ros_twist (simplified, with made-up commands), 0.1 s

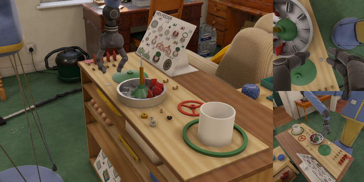R 538 -156 132, -4 1 -100, -93 38 4, 47, tips 0 -36 177, 15 34 178, -15 34 178. Base. Camera 66 -1439 706, 38 81 -46, 90 -43 -1

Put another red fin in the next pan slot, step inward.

twist: {linear: {x: 0.003, y: 0.269, z: -0.014}, angular: {x: -0.03, y: -0.03, z: 0.33}}
gripper: {position: 0.048}
thumb: {thumb_x: 0.000, thumb_y: 0.000, thumb_z: 0.000}
index: {index_x: 0.000, index_y: 0.000, index_z: 0.000}
middle: {middle_x: 0.000, middle_y: 0.000, middle_z: 0.000}
cmd_vel: {linear: {x: 0.000, y: 0.000}, angular: {z: 0.00}}
